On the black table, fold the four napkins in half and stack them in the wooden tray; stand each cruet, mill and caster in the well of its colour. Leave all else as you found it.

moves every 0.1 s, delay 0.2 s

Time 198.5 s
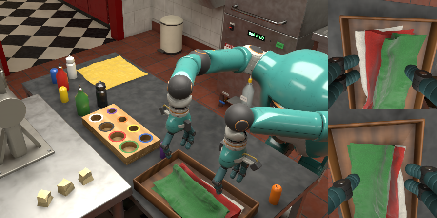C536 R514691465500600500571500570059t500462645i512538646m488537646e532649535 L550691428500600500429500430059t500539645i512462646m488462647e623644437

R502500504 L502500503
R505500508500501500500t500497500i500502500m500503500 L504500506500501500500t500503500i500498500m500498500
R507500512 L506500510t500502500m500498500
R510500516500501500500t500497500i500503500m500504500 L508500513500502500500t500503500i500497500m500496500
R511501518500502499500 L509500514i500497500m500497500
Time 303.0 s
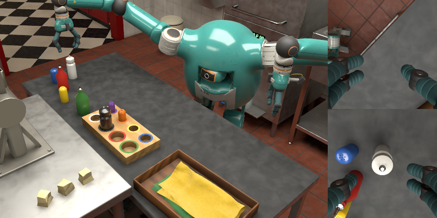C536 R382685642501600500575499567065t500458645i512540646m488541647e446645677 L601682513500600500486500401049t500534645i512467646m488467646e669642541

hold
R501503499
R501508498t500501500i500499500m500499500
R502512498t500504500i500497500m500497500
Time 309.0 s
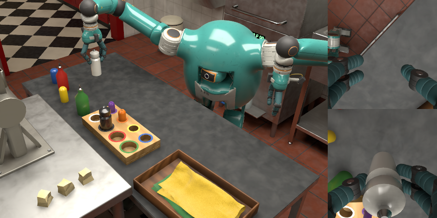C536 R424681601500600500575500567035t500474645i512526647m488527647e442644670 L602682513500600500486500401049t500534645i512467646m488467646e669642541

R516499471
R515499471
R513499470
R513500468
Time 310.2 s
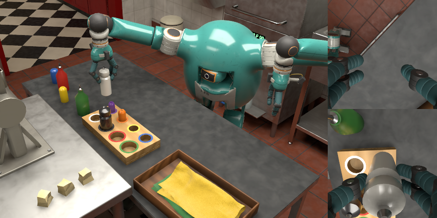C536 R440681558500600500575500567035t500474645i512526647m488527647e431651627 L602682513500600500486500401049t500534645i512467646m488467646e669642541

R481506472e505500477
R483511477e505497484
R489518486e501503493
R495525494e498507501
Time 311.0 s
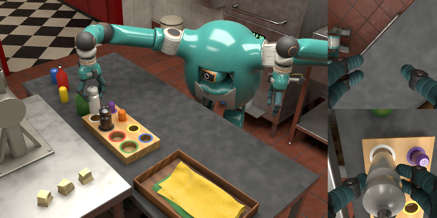C536 R431692541500600500575499567035t500474645i512526647m488527647e433655613 L601682513500600500486500401049t500534645i512467646m488467646e669642540

hold
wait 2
R500500500
R500501501499500500500
R500503501
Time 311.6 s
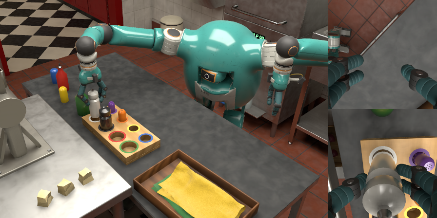C536 R431695541500600500575500567035t500474645i512526647m488527647e432656614 L602682513500600500486500401049t500534645i512467646m488467646e669642541

R500504500
R500504500
R500504500
R500504500
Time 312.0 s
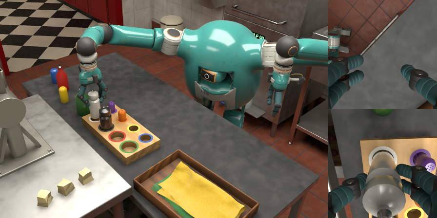C536 R431696541500600499575500567035t500474645i512526647m488527647e432656615 L602682513500600500486500401049t500534645i512467646m488467646e669642541

R500504500
R500503500
R500503500
hold
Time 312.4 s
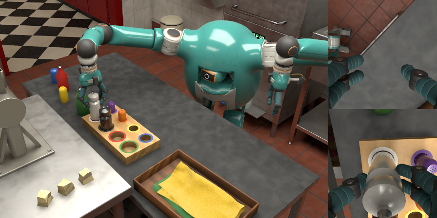C536 R431698541500600499575500567035t500474645i512526647m488527647e432656615 L602682513500600500486500401049t500534645i512467646m488467646e669642541

hold
hold
R500502500
R500505500
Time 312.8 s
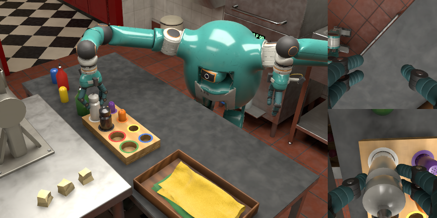C536 R431699541500600499575500567035t500474645i512526647m488527647e432657615 L601682513500600500486500401049t500534645i512467646m488467646e669642541

R500506501
R500506501
R500506500
R500505499
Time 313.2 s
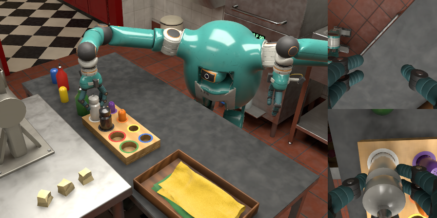C536 R431701541500600499575500567035t500474645i512526647m488527647e432657615 L601682513500600500486500401049t500534645i512467646m488467646e669642541

R500504500
R500504500t500513496i500490497m500488497
Rt500505499i500496499m500496499
Rt500499500i500501500m500501500
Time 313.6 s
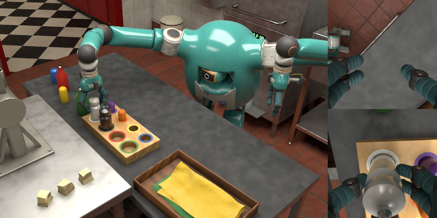C536 R431704541500600499575500567035t500474645i512526647m488527647e431658616 L602682513500600500486500401049t500534645i512467646m488467646e669642541

Rt500498500i500502500m500502500
Rt500497500i500503500m500503500
Rt500496500i500504500m500504500
Rt500491500i500509500m500508500
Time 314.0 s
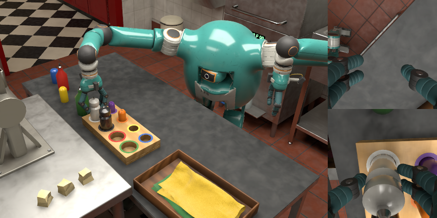C536 R431704541500600499575500567040t500471646i512528647m488529647e431658616 L602682513500600500486500401049t500534645i512467646m488467646e669642541

Rt500493500
Rm500505500
Ri500502500
hold
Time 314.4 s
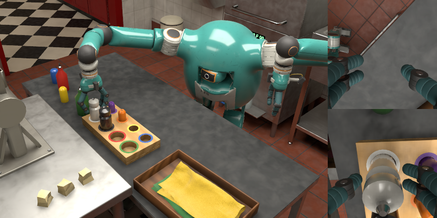C536 R431704541500600499575500567054t500464646i512535647m488535647e431658616 L602682513500600500486500401049t500534645i512467646m488467646e669642541

hold
R500491500
R500481500t500499500i500501500
R500470500
R501465501t500498500m500501500
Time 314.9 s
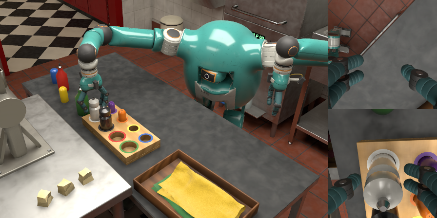C536 R431701541500600499575500567056t500463646i512536647m488536647e431658615 L601682513500600500486500401049t500534645i512467646m488467646e669642541

R503464505t500499500i500501500
R507466510t500498500i500502500m500502500
R513471518501500500500t500499500
R517478525
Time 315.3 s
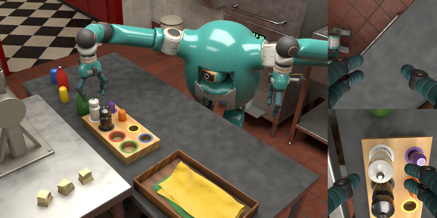C536 R432687543500600499575500567058t500462646i512537647m488537647e433654614 L602682513500600500486500401049t500534645i512467646m488467646e669642541

R514487530
R509495532
R503499535
R497500538
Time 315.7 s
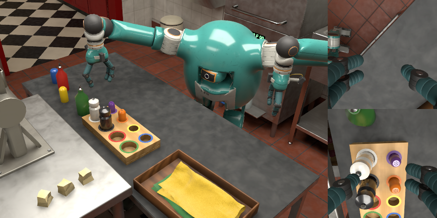C536 R438679554500600499575500567060t500461646i512538647m488538647e432651621 L602682513500600500486500401049t500534645i512467646m488467646e669642540

R492499541
R489499542
R485500543
R482500542
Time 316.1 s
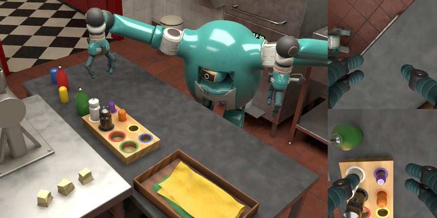C536 R436678570500600499575500567060t500461646i512538647m488538647e431649637 L602682513500600500486500401049t500534645i512467646m488467646e669642541

R481500539
R480500535
R479500532e509500526
R478501530
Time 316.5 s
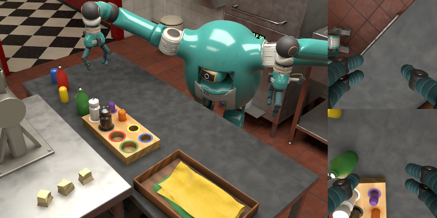C536 R428678588500600499574500567060t500461646i512538647m488538647e435647656 L602682513500600500486500401049t500534645i512467646m488467646e669642541

R476502529e511496521
R475502529e513493519
R473502530e511495517
R472503529e508499514
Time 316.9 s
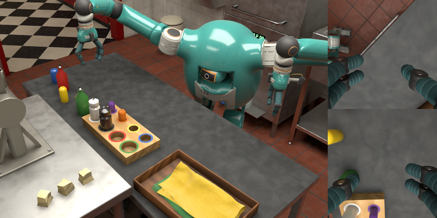C536 R417679601500600500574500567060t500461646i512538647m488538647e440646667 L602682513500600500486500401049t500534645i512467646m488467646e669642541

R471504529
R471505529
R470505528
R469506527
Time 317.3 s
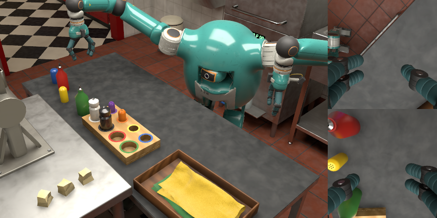C536 R405680613500600500574500567060t500461646i512538647m488538647e444645673 L601682513500600500486500401049t500534645i512467646m488467646e669642541

R469507525
R470507523e497504497
R469507521e494505494
R468507518
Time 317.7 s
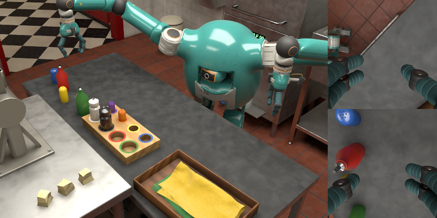C536 R392683625501600500574500567060t500461646i512538647m488538647e445644674 L602682513500600500486500401049t500534645i512467646m488467646e669642541

R465510513
R462513508
R463516501
R468518495
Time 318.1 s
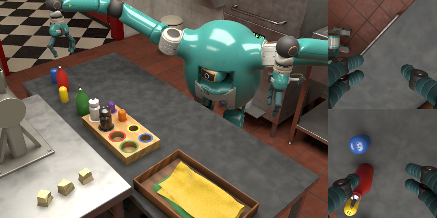C536 R378687632501600500574500567060t500461646i512538647m488538647e441646669 L602682513500600500486500401049t500534645i512467646m488467646e669642541

R477518492
R487515492
R494509495
R498503498500500501500
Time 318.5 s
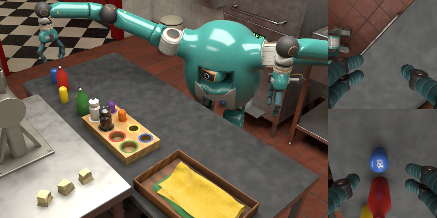C536 R366694629501600500574499567060t500461646i512538647m488538647e435649656 L601682513500600500486500401049t500534645i512467646m488467646e669642541

hold
hold
R501504500
R501508499t500501500i500499500m500499500
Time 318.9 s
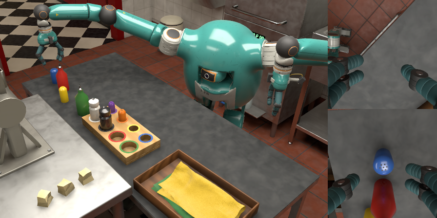C536 R365696629500600500574500567060t500461646i512538647m488538647e434649655 L602682513500600500486500401049t500534645i512467646m488467646e669642541

R501513500
R500516500
R500518500t500505499i500497499m500497499
R500518500t500503500i500497500m500497500
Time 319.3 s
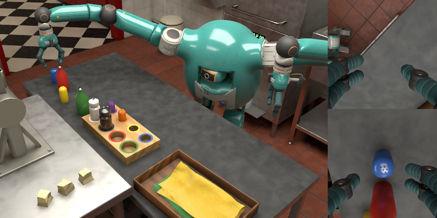C536 R365700629500600500574500567059t500461646i512538647m488538647e434649656 L602682513500600500486500401049t500534645i512467646m488467646e669642541

R500518500t500505500i500496500m500496500
R500517500t500501500m500498500
R500514500t500504500i500497500m500497500
R500510500t500499500i500499500m500499500
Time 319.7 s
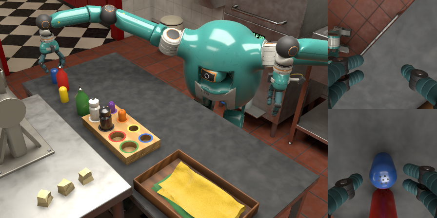C536 R365708629500600500574500567052t500466645i512535646m488534647e434650657 L602682513500600500486500401049t500534645i512467646m488467646e669642541

R500505500t500499500
hold
hold
hold
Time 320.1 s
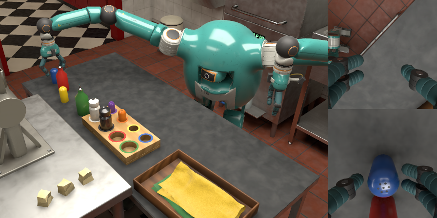C536 R365711629500600500574500567051t500465645i512533646m488533647e434650657 L602682513500600500486500401049t500534645i512467646m488467646e669642541

Rt500502500i500498500m500498500
Rt500506499i500496499m500496499
Rt500505500i500495500m500495500
Rt500505500i500495500m500495500
Rt500504501m500496501
Rt500504500i500496500m500496500
Rt500505500i500496500m500495500
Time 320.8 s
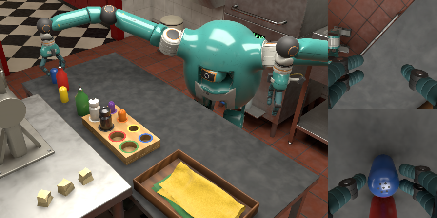C536 R365711628500600500574500567041t500470645i512529646m488529646e434650657 L602682513500600500486500401049t500534645i512467646m488467646e669642541

Rt500505500i500496500m500495500
Rt500499500i500496500m500499500
Rt500503499i500499500m500498499
Rt500508497i500495499m500494498
Rt500514496i500493498m500491497
Rt500514495i500491497m500490497
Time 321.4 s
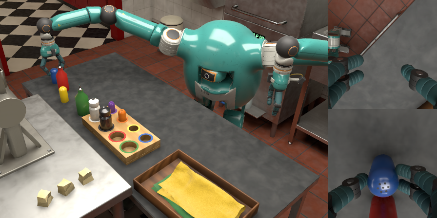C536 R365711629500600500574500567035t500473646i512525647m488525647e434650657 L602682513500600500486500401049t500534645i512467646m488467646e669642541

Rt500513496m500489497
Ri500491497
hold
hold
R501491501
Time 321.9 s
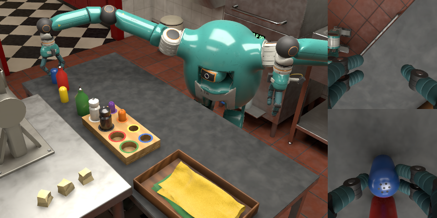C536 R365711629500600500574500567032t500476645i512524646m488525646e434650657 L602682513500600500486500401049t500534645i512467646m488467646e669642541

R503482502
R509477507e505498513
R516476511
R527478517
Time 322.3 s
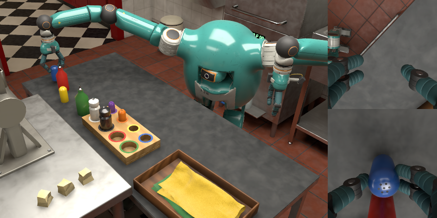C536 R366706629500600500574500567032t500476645i512524646m488525646e435649658 L601682513500600500486500401049t500534645i512467646m488467646e669642541

R536482520
R540486517
R538489510e523495532
R532491498
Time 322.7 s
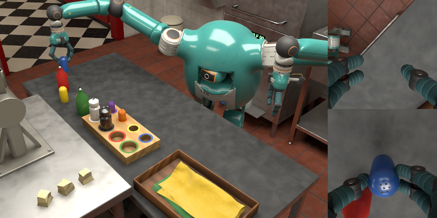C536 R378698637499600500574501567032t500476645i512524646m488525646e442646671 L601682513500600500486500401049t500534645i512467646m488467646e669642540

R527493489
R527493483
R528494480
R529494479e503499503
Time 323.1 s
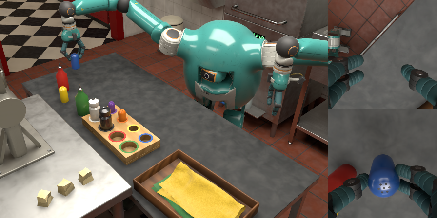C536 R391694635499600500574501567032t500476645i512524646m488525646e450643681 L601682513500600500486500401049t500534645i512467646m488467646e669642541

R530494477500500499500e502500502
R531495475e500499500
R532496474e499498498
R532496473e498499497
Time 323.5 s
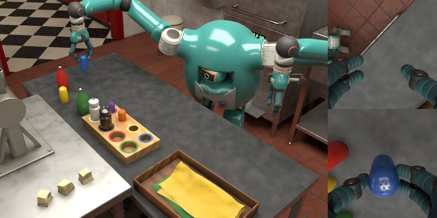C536 R404692626499600500574500567032t500476645i512524646m488525646e452642683 L601682513500600500486500401049t500534645i512467646m488467646e669642541

R532496472e496499494
R532496472e493499491
R532497472e492499489
R531498472e490500487
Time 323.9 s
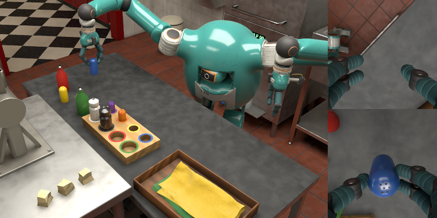C536 R418690614499600500574500567032t500476645i512524646m488525646e451642682 L602682513500600500486500401049t500534645i512467646m488467646e669642540

R531498472e488501485
R530498472
R528498473
R527498473
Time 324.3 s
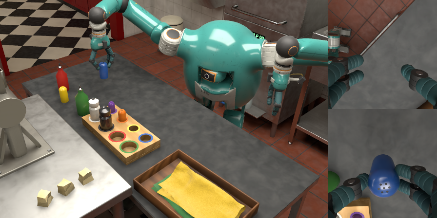C536 R432689602499600500574500567032t500476645i512524646m488525646e447642676 L601682513500600500486500401049t500534645i512467646m488467646e669642541

R528499472
R528499471
R527499471
R526499470
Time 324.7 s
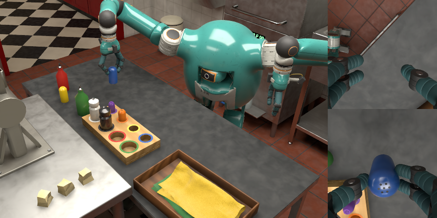C536 R444689590500600500574500567032t500476645i512524646m488525646e441642666 L602682513500600500486500401049t500534645i512467646m488467646e669642541

R526499470
R526499469
R526499468
R525499468500500500500e493513450
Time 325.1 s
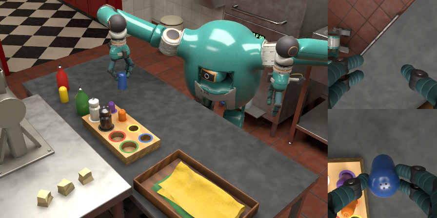C536 R456688578500600500575500567032t500476645i512524646m488525646e434647649 L601682513500600500486500401049t500534645i512467646m488467646e669642541

R524499468
R523499467
R521499467
R520499467e508504458
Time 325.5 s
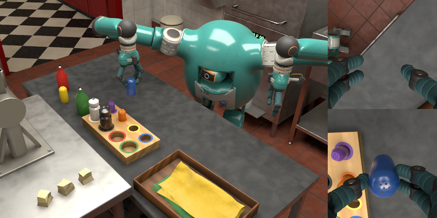C536 R467688564500600500575500567032t500476645i512524646m488525646e431653627 L602682513500600500486500401049t500534645i512467646m488467646e669642541

R519499467e511496463
R519499467e513491467
R517499467e513493470
R515500467e515493470
